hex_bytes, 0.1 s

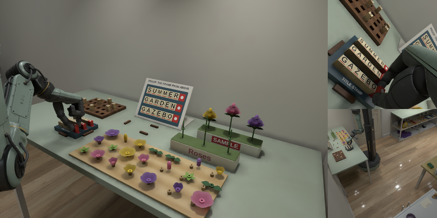R -345 394 777, 26 96 -12, 55 -4 84, 2, tips 21 42 149, 21 71 150, 9 54 76, -14 52 68. Camera 445, 1 38 93, 100 -3 0

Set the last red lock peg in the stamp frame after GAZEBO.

8027FE816800800800FFF800800800800800800800800800800800800
